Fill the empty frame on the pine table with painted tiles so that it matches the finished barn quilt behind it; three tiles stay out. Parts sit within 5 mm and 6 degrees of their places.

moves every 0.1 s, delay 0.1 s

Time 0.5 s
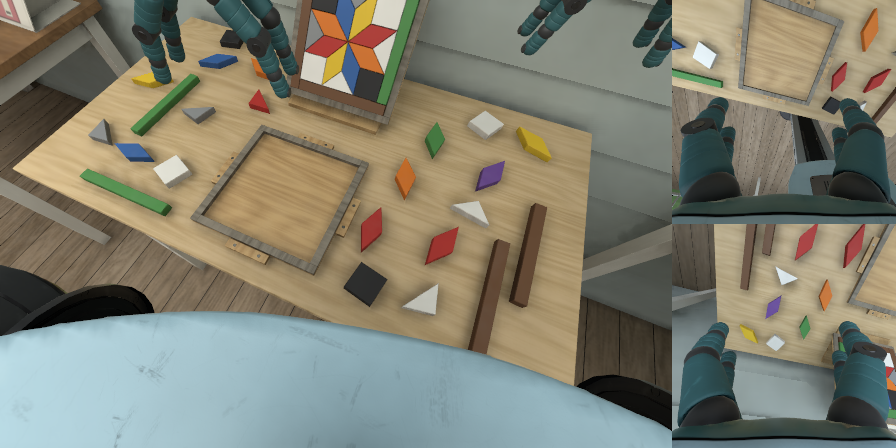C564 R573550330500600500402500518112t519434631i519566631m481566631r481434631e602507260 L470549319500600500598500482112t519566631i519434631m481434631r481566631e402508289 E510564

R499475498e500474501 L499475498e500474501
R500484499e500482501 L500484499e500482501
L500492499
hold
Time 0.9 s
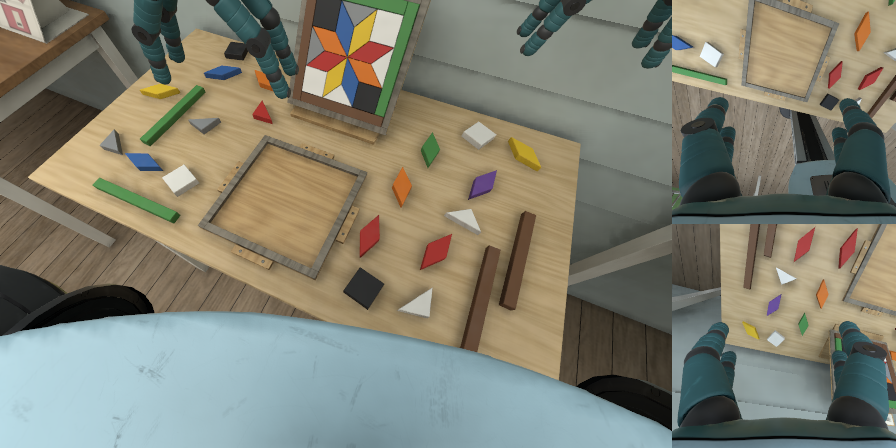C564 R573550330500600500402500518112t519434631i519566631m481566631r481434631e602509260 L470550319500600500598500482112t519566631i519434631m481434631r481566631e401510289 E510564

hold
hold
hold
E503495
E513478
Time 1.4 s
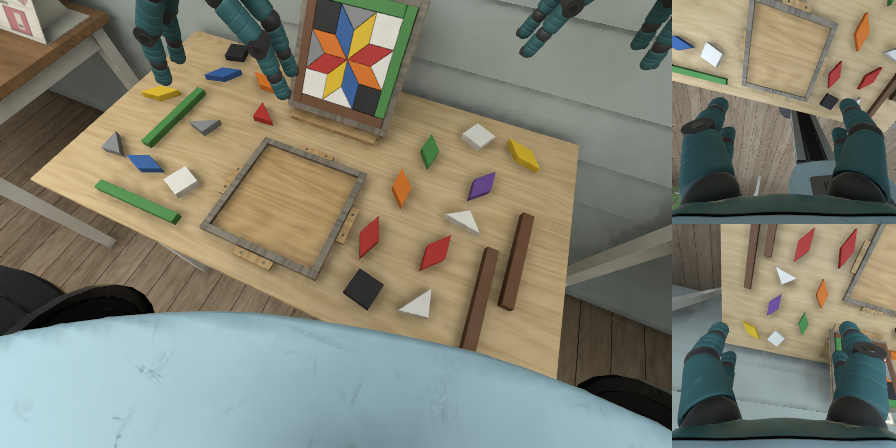C564 R573550330500600500402500518112t519434631i519566631m481566631r481434631e602509260 L470550319500600500598500482112t519566631i519434631m481434631r481566631e401510289 E510564

E525458
E531449
E524460
hold
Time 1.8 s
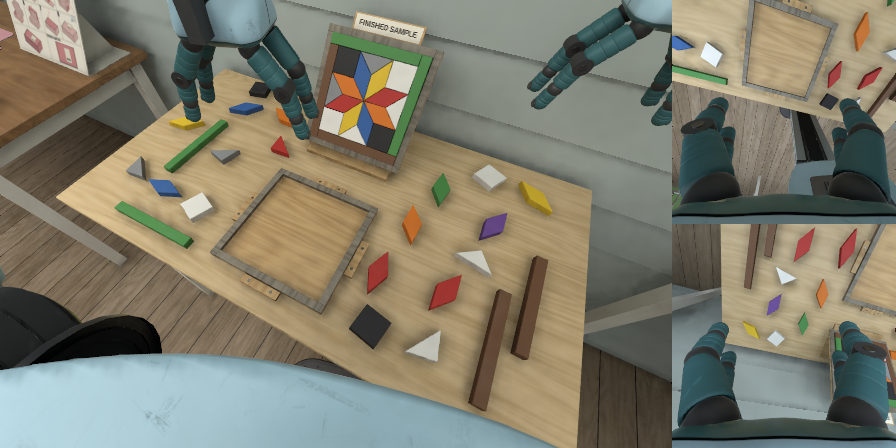C555 R582553320500600500404500528112t519434631i519566631m481566631r481434631e604512248 L478553319500600500596500472112t519566631i519434631m481434631r481566631e407513295 E515555

hold
hold
hold
hold
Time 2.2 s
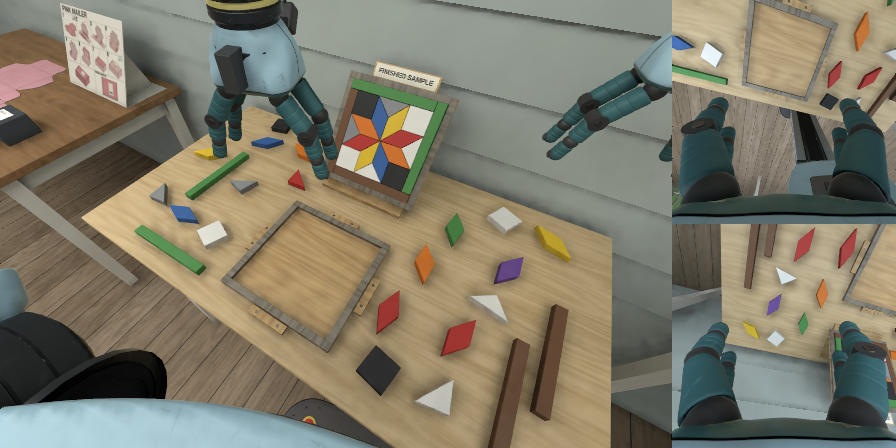C552 R585554317500600500405500531112t519434631i519566631m481566631r481434631e605513244 L481554319500600500595500469112t519566631i519434631m481434631r481566631e409514297 E517552

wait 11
L500501500
L500505501499500499500
L500512503499500498500e497512508
L500519505498501496500e494522512
L499527508497500495500e492530515
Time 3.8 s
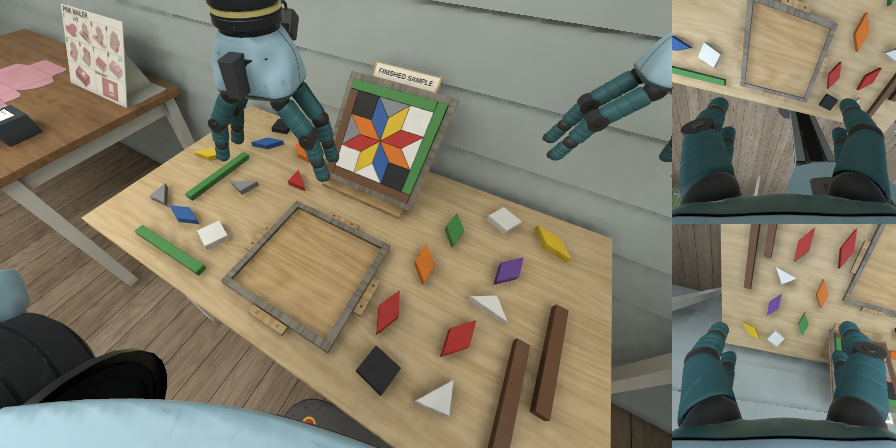C552 R585554317500600500405500531112t519434631i519566631m481566631r481434631e605513244 L481557320502600499595498469112t519566631i519434631m481434631r481566631e408517299 E517552

L497535511496499494500e490538516
L495541512495498493500e486545514
L492548513495496492500e483552511
L487553513496494492500e479554504
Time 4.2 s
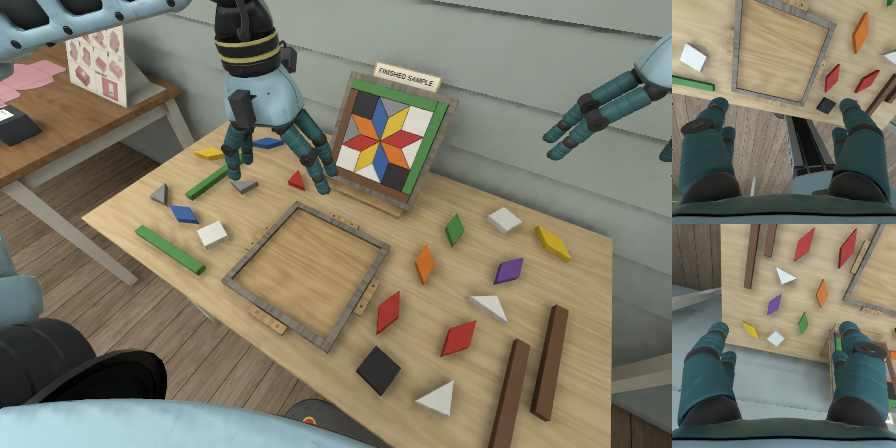C552 R585554317500600500405500531112t519434631i519566631m481566631r481434631e605513244 L481569324509599493595489471112t519566631i519434631m481434631r481566631e404530304 E517552

L481556513497491493500e475555496
L475559511498489495500e473552488
L469560509499487497500e473548482
Re499500502 L463560507500486500500e474542476
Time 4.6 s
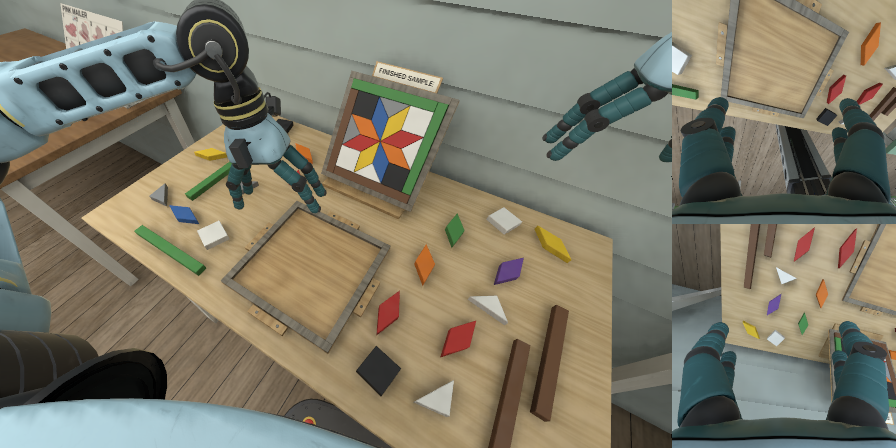C552 R585554317500600500405500531112t519434631i519566631m481566631r481434631e605513244 L474588328517598491597482482112t519566631i519434631m481434631r481566631e396547301 E517552

L458557504501486503500e474533471
L454553502502486506500e476524469
L453548498503488508500e478515469
L454541496503490509500e483508472
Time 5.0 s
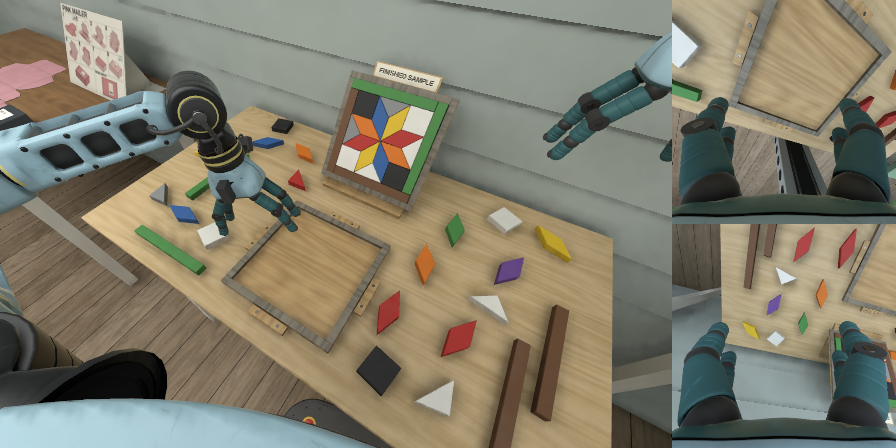C552 R585554317500600500405500531112t519434631i519566631m481566631r481434631e605513244 L460606330514599495599486497112t519566631i519434631m481434631r481566631e388556292 E517552

L457534495503492510500e485503475
L462526494503494510500e489499480
L469520495503495509500e492498485
L477513495502497507500e494497489
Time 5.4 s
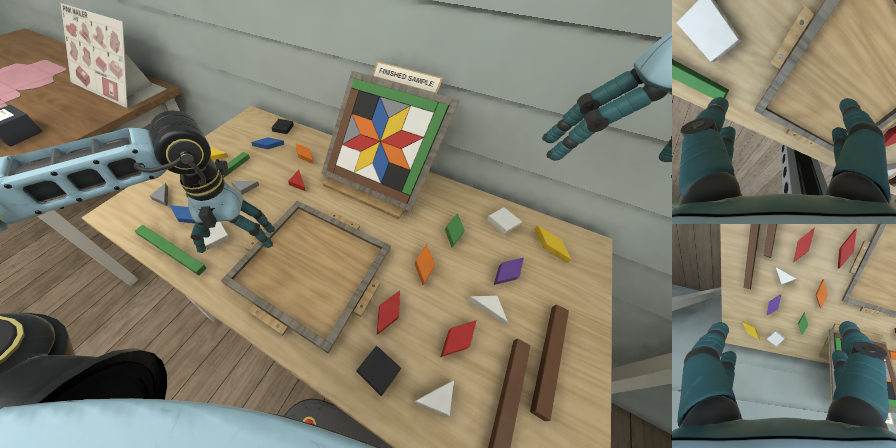C552 R585554317500600500405500531112t519434631i519566631m481566631r481434631e605513244 L447616329504600499600496505112t519566631i519434631m481434631r481566631e383556284 E517552

L486508496e497498494
Le499499498
L497501499
L499500499500500501500
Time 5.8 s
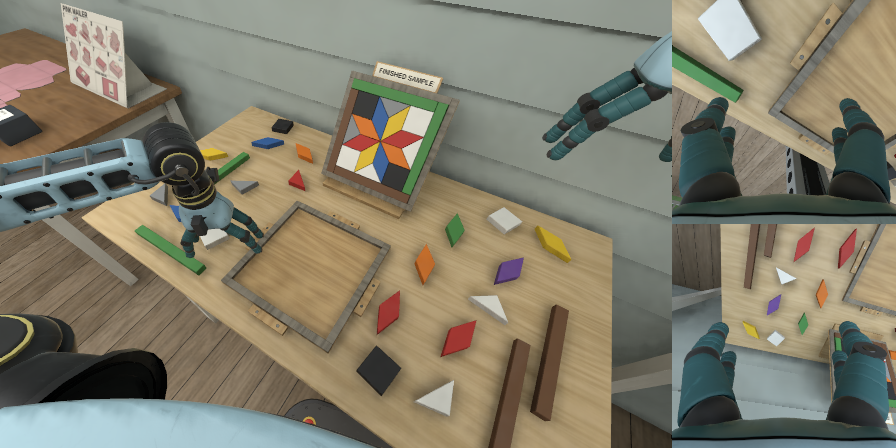C552 R585554317500600500405500531112t519434631i519566631m481566631r481434631e605513244 L443618328501600500600499506112t519566631i519434631m481434631r481566631e382555282 E517552

hold
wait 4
L501499498
hold
hold
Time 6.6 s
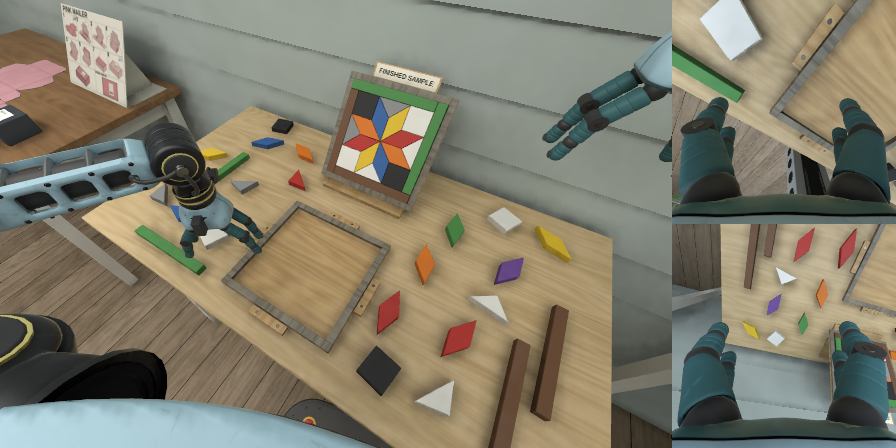C552 R585554317500600500405500531112t519434631i519566631m481566631r481434631e605513244 L443618328500600500600500506112t519566631i519434631m481434631r481566631e382556282 E517552

hold
hold
L500499499
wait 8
R500501498500499500500
R498508498499494500500
R494520497497485499500e504512508
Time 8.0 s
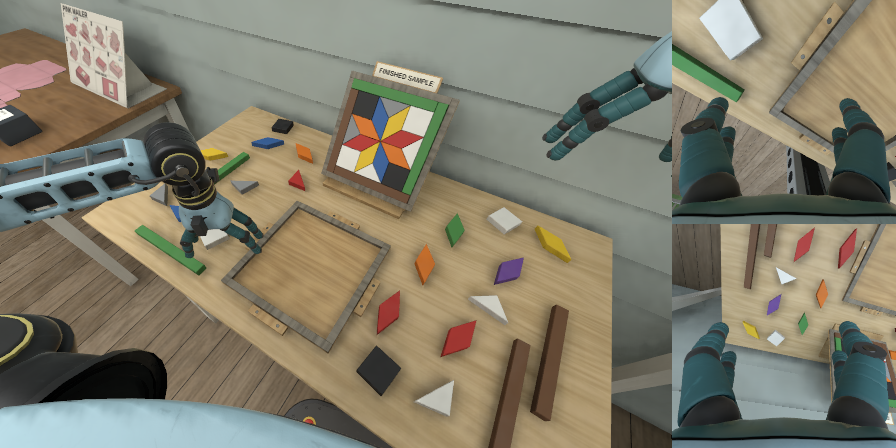C552 R585554317500600500405500530112t519434631i519566631m481566631r481434631e605513244 L443618328500600500600500506112t519566631i519434631m481434631r481566631e382556282 E517552

R490535495494474499500e507521513
R485548492492463499500e510530517
R481560488490453501500e512539519
R477567484490444503500e514548519
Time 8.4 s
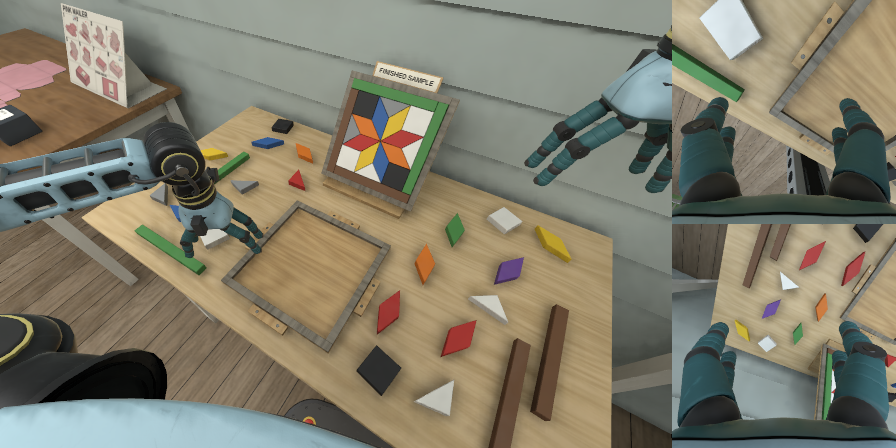C552 R581566315502600493400502501112t519434631i519566631m481566631r481434631e608521248 L443618328500600500600500506112t519566631i519434631m481434631r481566631e382556282 E517552

R475572478491437505500e515556516
R473572473493431507500e515562511
R472570469495428509500e513566506
R472564466497428511500e512568499
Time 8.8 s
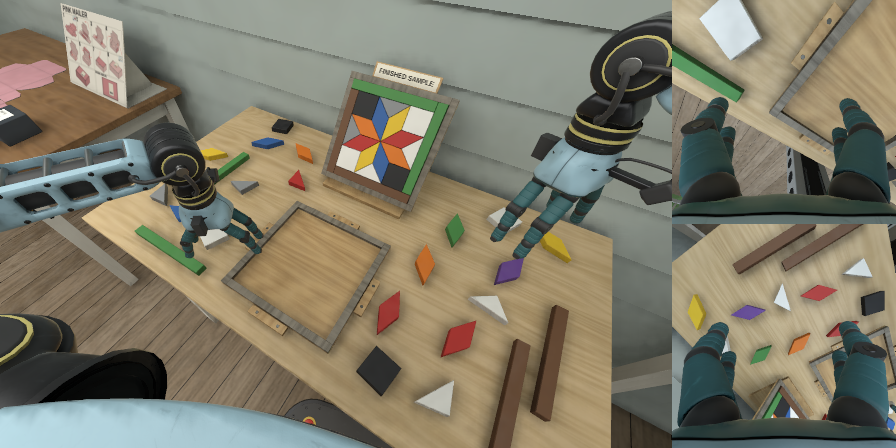C552 R573589309505599486424494436112t519434631i519566631m481566631r481434631e613540252 L443618328500600500600500506112t519566631i519434631m481434631r481566631e382556282 E517552

R474557465499430511500e510568491
R477550465502433511500e508566484
R481542466504438510500e506559479
R485534468505444509500e504551476
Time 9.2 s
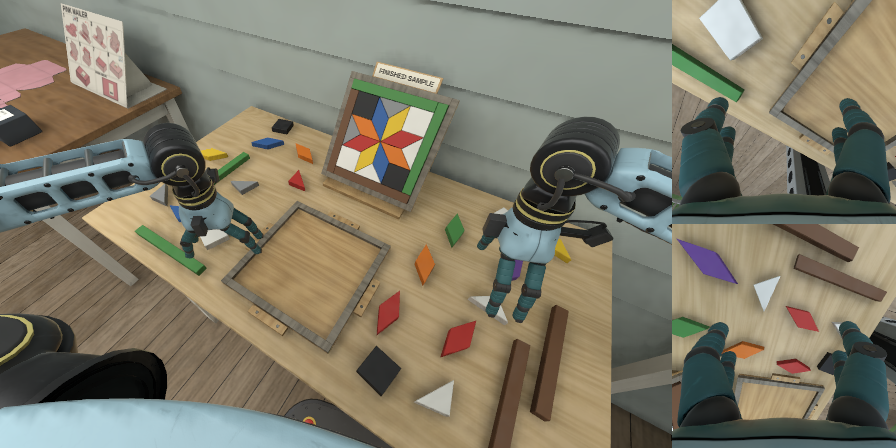C552 R565608298504599489492489401112t519434631i519566631m481566631r481434631e616561249 L443618328500600500600500506112t519566631i519434631m481434631r481566631e382556282 E517552

R488526472506451507500e502544475
R491520476506458505500e501537476
R494515480506467503500e500529478
R496510484504475502500e500521483
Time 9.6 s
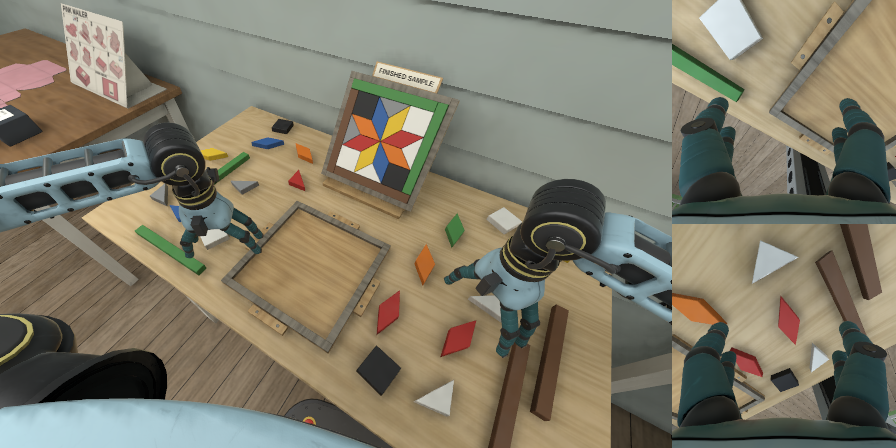C552 R560616290501600496545497411112t519434631i519566631m481566631r481434631e616573241 L443618328500600500600500506112t519566631i519434631m481434631r481566631e382556283 E517552

R498506489503484501500e500513488
hold
hold
hold
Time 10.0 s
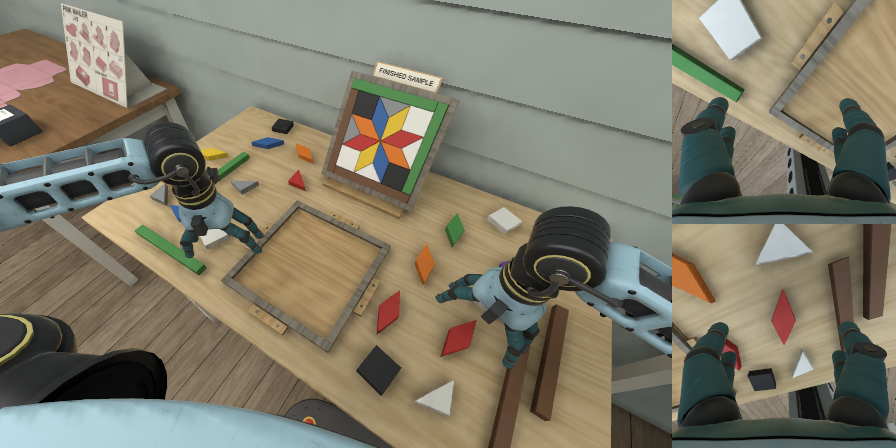C552 R560618287500600500561500421112t519434631i519566631m481566631r481434631e616577238 L443618328500600500600500506112t519566631i519434631m481434631r481566631e382556283 E517552

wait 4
R501499498
hold
hold
hold
R500512499t500504500i500495500m500496500r500504500 L500511499501498500500t500495500i500505500m500505500r500495500
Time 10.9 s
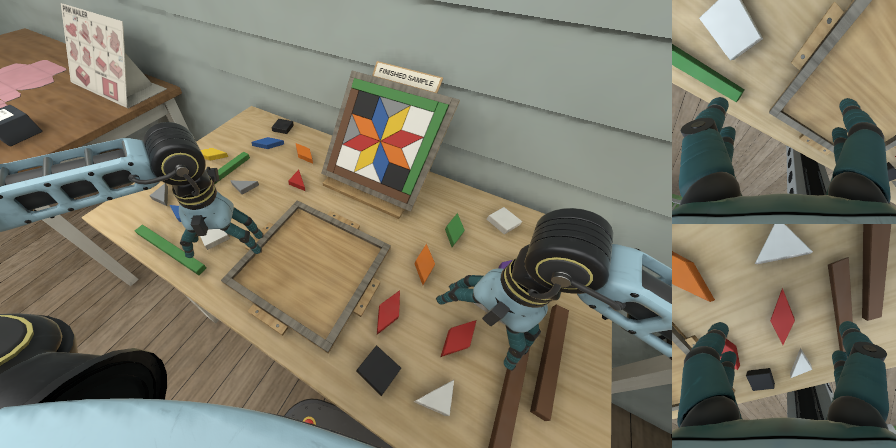C552 R560618287500600500561500421112t519434631i519566631m481566631r481434631e617576237 L443618328500600500600500506112t519566631i519434631m481434631r481566631e382556283 E517552

R500523499500499499500t500512500i500488500m500488500r500512500 L500522499501496500500t500488500i500512500m500512500r500488500
R500533498t500512500i500488500 L500522498t500488500i500512500m500512500r500488500
R500534498t500511500i500489500m500489500r500511500 Lt500489500i500511500m500511500r500489500
R500525498t500511500i500489500m500489500r500511500 Lt500489500i500511500m500511500r500489500
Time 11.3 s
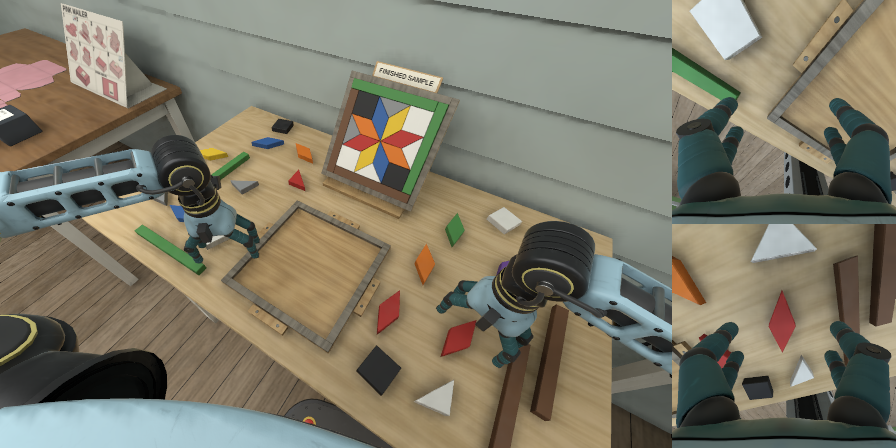C552 R560626287501600499562499421090t519447631i519553631m481554631r481446631e616579236 L443624328500600500600500509090t519553631i519446631m481446631r481554631e383557283 E517552

R500514498501500500500t500511495i500489497m500489498r500511498 Lt500489495i500511497m500511497r500489497
Rt500511490i500489492m500489493r500511493 Lt500489489i500511492m500511492r500489492
R500501499t500517482i500486485m500487486r500513486 Lt500484482i500514485m500514485r500486485
Rt500514485i500485483m500485483r500515483 Lt500486485i500515483m500515483r500485483
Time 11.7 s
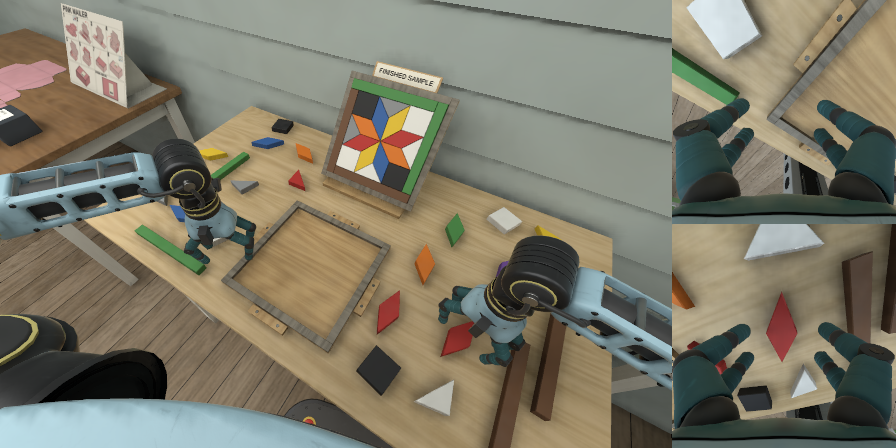C552 R560630287501600500562500421059t519464621i519539625m481540625r481460625e616580235 L443624328500600500600500510059t519536621i519461624m481461624r481539624e383557283 E517552

Rt500510489i500488487m500487486r500513486 Lt500490489i500512486m500512486r500488486
Rt500506494i500491491m500491490r500509490 Lt500493494i500509490m500509490r500491490
Rt500502497i500497496m500493494r500507494 Lt500497498i500507495m500507495r500497497
R500502499t500502498i500498497m500498497r500502497 Lt500497499i500503498m500503498r500497498
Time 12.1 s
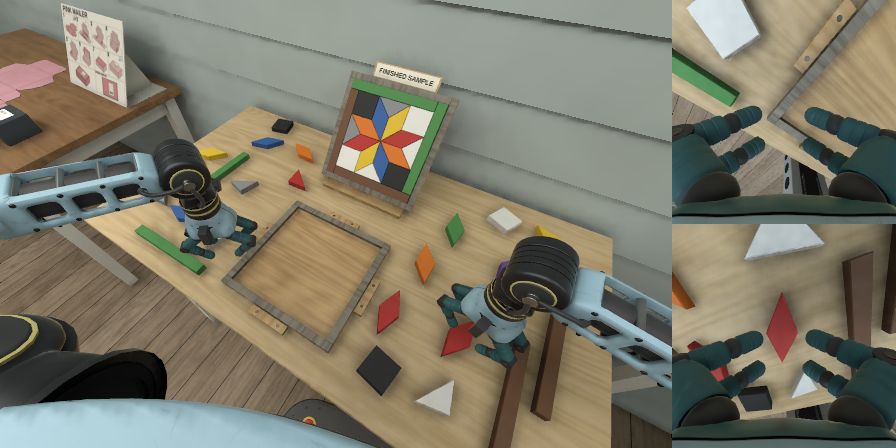C552 R560630287501600500562500421035t519475610i519526611m481526611r481474611e616580235 L443624328500600500600500510034t519524609i519475610m481475610r481526610e383557283 E517552

R499507499500500501500i500498498m500498498r500502498 Lt500499499
R499513499t500503499i500496499m500497499r500503499 Lt500495497i500505497m500505497r500493496
R498517499t500501500i500499499m500499499r500501499 Lt500499500i500501500m500501500r500499500
R498519498500501500500i500499500 Lt500501501r500499500
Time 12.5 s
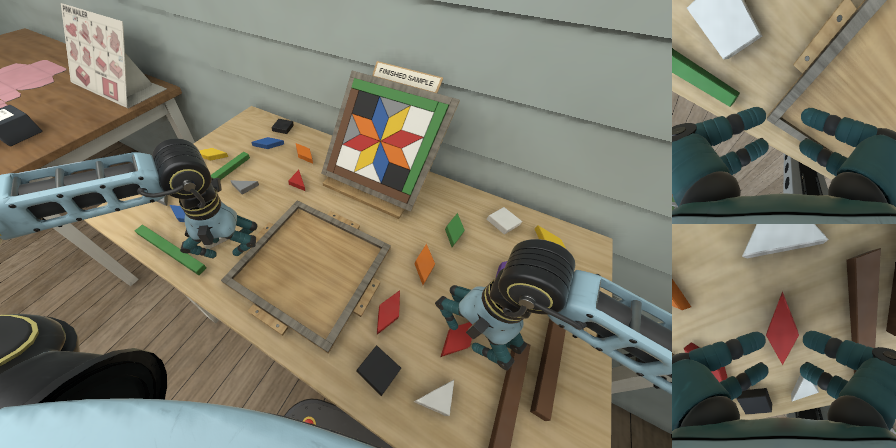C552 R559633287500600500562500421030t519477608i519523609m481523609r481477609e615581235 L443624328500600500600500509027t519521608i519478608m481478608r481522608e383557283 E517552

R497519498 Li500499501m500499501
R498518498
R498516499
R500513499
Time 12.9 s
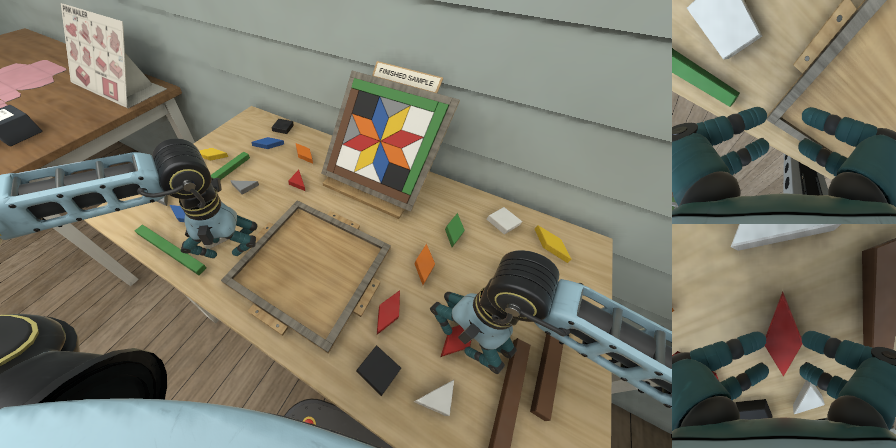C552 R559639287500600500561500421030t519477609i519523609m481524609r481476609e614583234 L443624328500600500600500509030t519523609i519477609m481477609r481523609e383557283 E517552

R500509499
R500506499
R500503499
hold
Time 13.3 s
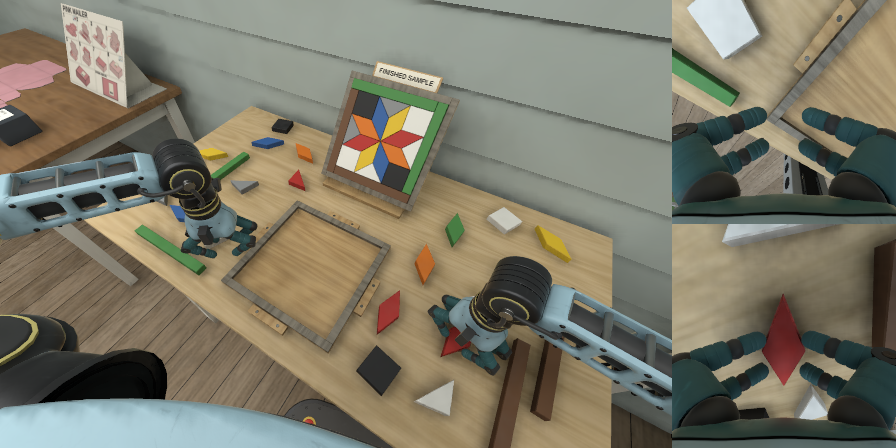C552 R558642287500600500561500421030t519477609i519523609m481524609r481476609e614584234 L443624328500600500600500510030t519523609i519477609m481477609r481523609e383557283 E517552

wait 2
R501500500t500505500i500495499m500495500r500505500
R502500501
R502500501501501500500t500505500i500495499
Rt500499500i500500501m500495500r500505500
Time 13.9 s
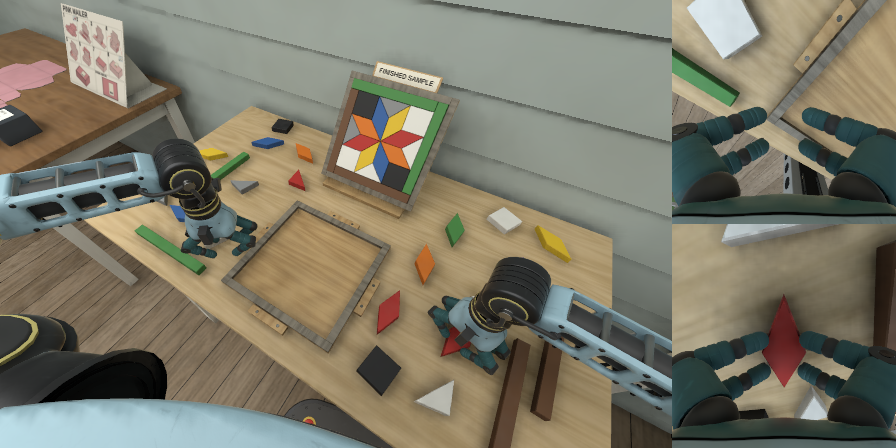C552 R559642287500600500561500421023t519481609i519520609m481520609r481480609e614584234 L443624328500600500600500509030t519523609i519477609m481477609r481523609e383557283 E517552

Rt500500501i500500501m500500501r500500501
R500500499t500502499i500497499m500498499r500502499
R500499499t500504498i500495497m500496497r500504497
R500497499t500503498
R500493499i500497498
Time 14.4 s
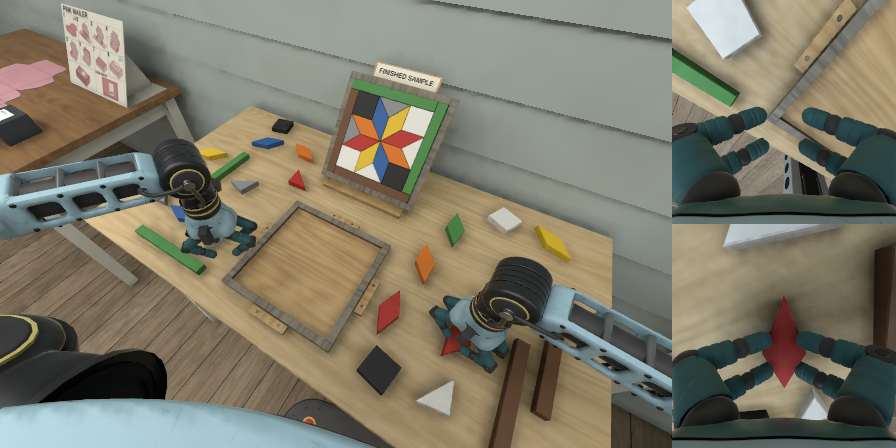C552 R559642287500600500560500420021t519482609i519519609m481519609r481482609e614584234 L443624328500600500600500510030t519523609i519477609m481477609r481523609e383557283 E517552

R499490499i500496498
R494485502500502500500
R488482507500505500500
R476480515500509500500
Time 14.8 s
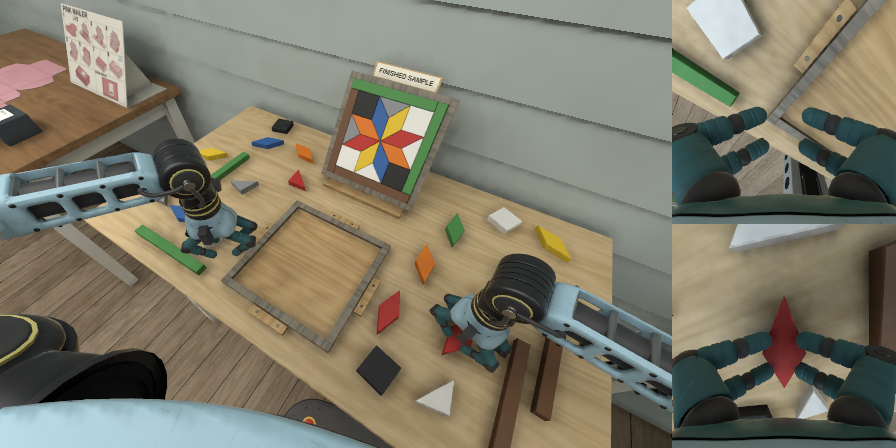C552 R558639287500600501559500420021t519482609i519519609m481519609r481482609e614584236 L443624328500600500600500509030t519523609i519477609m481477609r481523609e383557283 E517552

R465480522500513500500
R452485530500518500500
R442491536500522500500
R435496539500525500500t500503498i500495497m500495497r500505497
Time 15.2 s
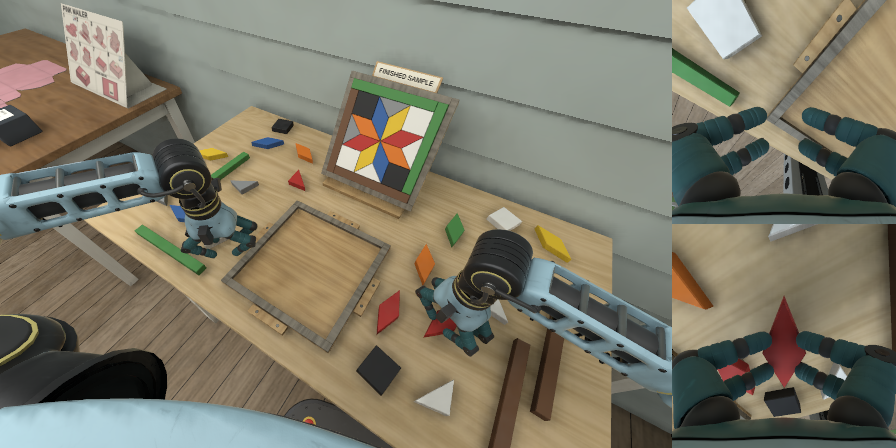C552 R547633295500600500546500411020t519482609i519519609m481519609r481482609e604588250 L443624328500600500600500509030t519523609i519477609m481477609r481523609e383557283 E517552

R432498541500527501500m500494497e440503554
R430499542501527501500t500504498i500494497e437496550
R430499543501527500500
R432500542502526500500
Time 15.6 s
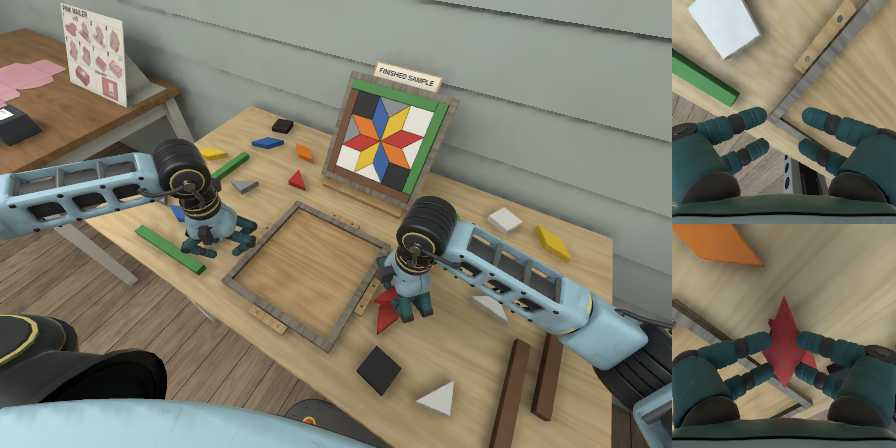C552 R525633309500600499519499402020t519482608i519518609m481519609r481482608e584589267 L443624328500600500600500509030t519523609i519477609m481477609r481523609e383557283 E517552

R436502539502525500500
R445504533502522501500
R457506526502518501500
R470505518502512501500
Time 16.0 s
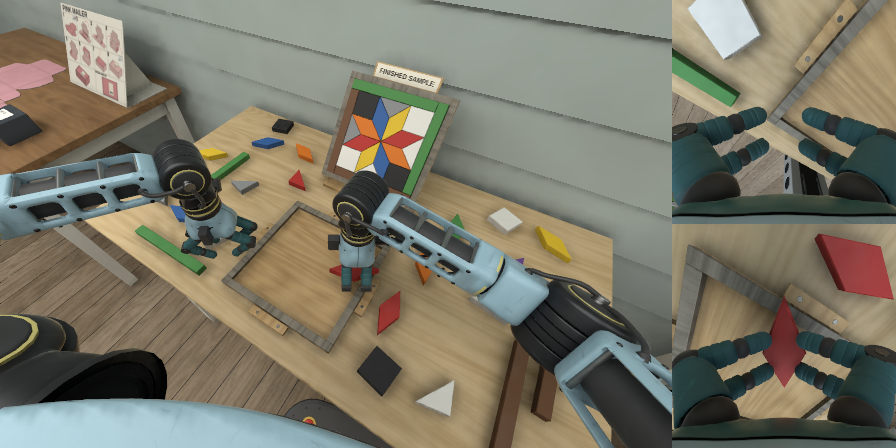C552 R506634322500600499492499400020t519482609i519518609m481519609r481482608e563586275 L444624328500600500600500510030t519523609i519477609m481477609r481523609e383557283 E517552

R482504511502507501500
R491502506502504501500
hold
R499501501
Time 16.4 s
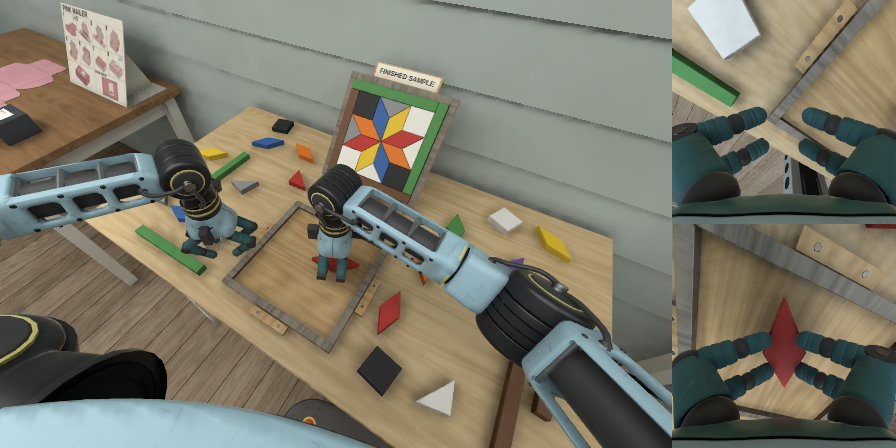C552 R499635326500600500483500401020t519482609i519518609m481519609r481482608e558584276 L444624328500600500600500509030t519523609i519477609m481477609r481523609e383557283 E517552

hold
hold
hold
hold
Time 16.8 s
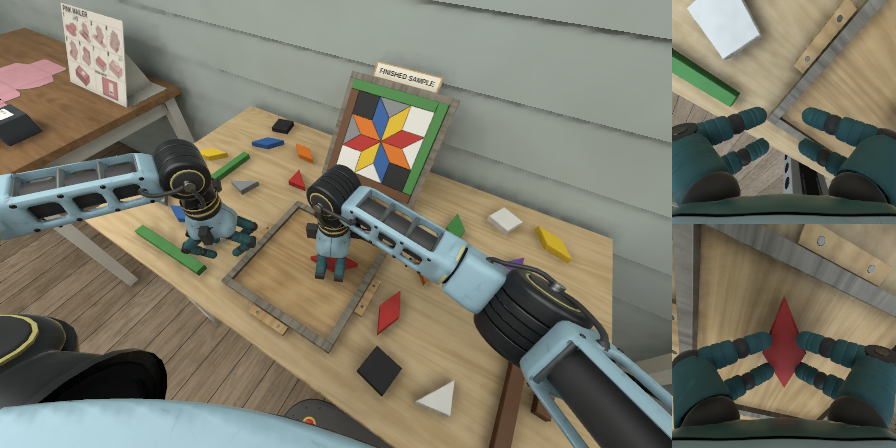C552 R499636326500600500483500401020t519482609i519518609m481519609r481482608e557584276 L444624328500600500600500509030t519523609i519477609m481477609r481523609e383557283 E517552

R501501499
R501503500
R500504501
R500505500
R500505500
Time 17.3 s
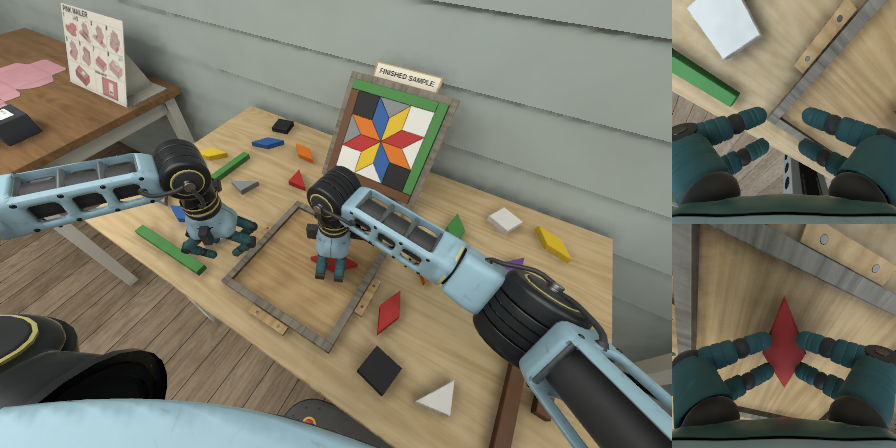C552 R499637327499600500483500401020t519482609i519518609m481519609r481482608e557585276 L444624328500600500600500510030t519523609i519477609m481477609r481523609e383557283 E517552

R501506499
R501506499
R501506499
R501505499
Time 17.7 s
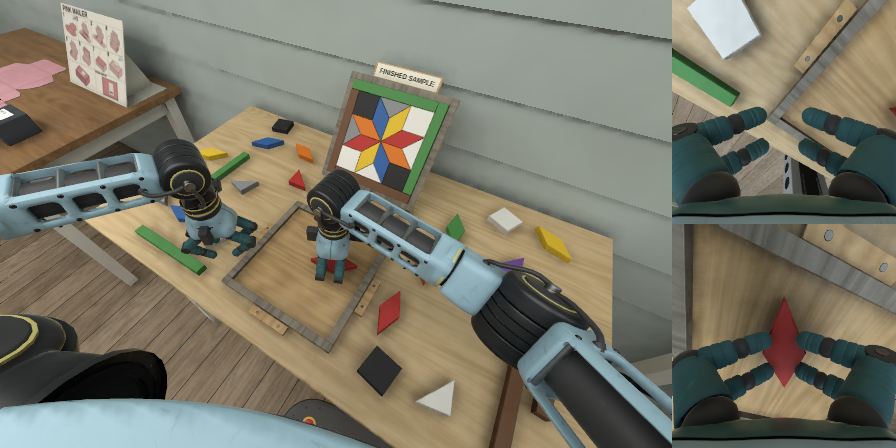C552 R499639327500600500483500401020t519482609i519518609m481519609r481482608e556585276 L444624328500600500600500510030t519523609i519477609m481477609r481523609e383557283 E517552

R501504499
R501503499
R501503499
hold
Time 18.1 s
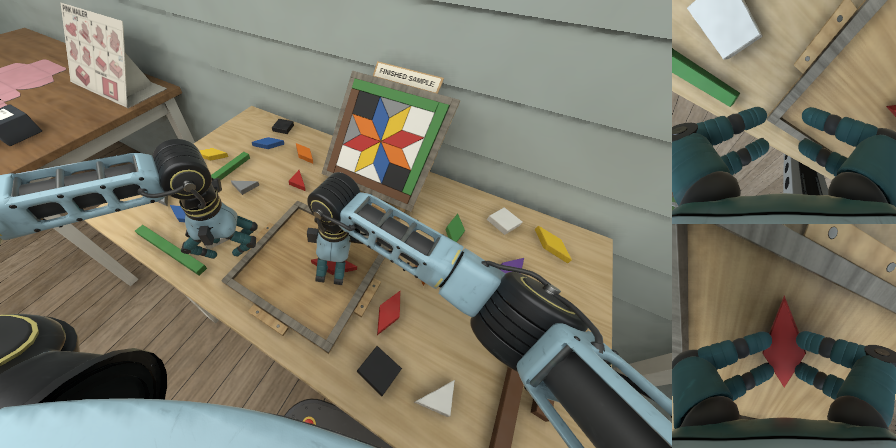C552 R499640327499600500483500401020t519482609i519518609m481519609r481482608e556586275 L444624328500600500600500509030t519523609i519477609m481477609r481523609e383557283 E517552

hold
hold
Rt500502499i500496498m500496498r500503499 L497501501500494500500i500499500m500499500r500501500
R501500498500500499500t500501500i500499500m500499500r500501500 L492502502500488500500
R501499498t500498500i500502500m500502500r500498500 L485503505500478500500
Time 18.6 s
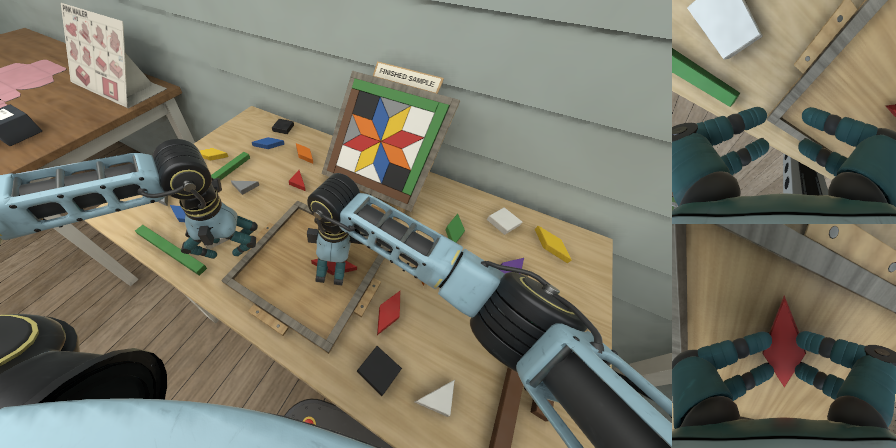C552 R499641327500600500483500401020t519482608i519519609m481519609r481482609e556586276 L443625328500600500599500512030t519523609i519477609m481477609r481523609e383557282 E517552

R500497499t500496500i500504500m500504500r500496500 L478504507500469500500
R500493499 L471504510500459500500
R501488499 L465504512500451500500
R506485496 L462504513500446500500
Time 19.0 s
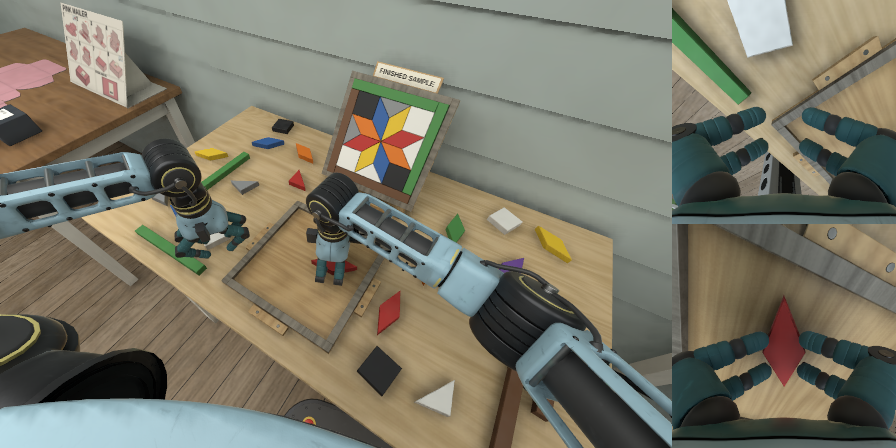C552 R499639327501600500483500401027t519478609i519522609m481522609r481478609e556585276 L436626331500600500589500546031t519523609i519476609m481476609r481524609e381554279 E517552

R512481493 L461504514500444500500
R523469489 L461504514500443501500
R533459484 L461504514500443501500
R548464477e554489497 L460504514500443501500
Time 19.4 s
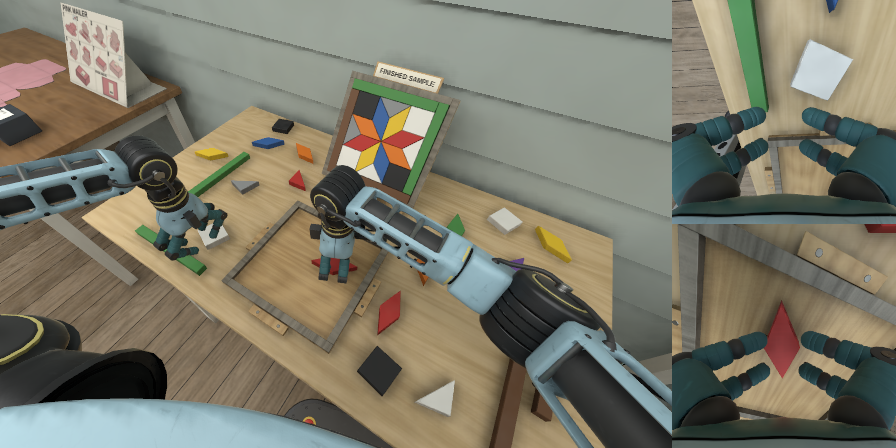C552 R503632325500600501483501401028t519478609i519523609m481523609r481478609e564584276 L423628336501600499545500589031t519523609i519476609m481476609r481524609e380551276 E517552

R560478471e566488490 L460503514501443501500
R569491467 L460504514500443501500
R572497465 L460504514500443501500
R574499464 L460504514500444501500
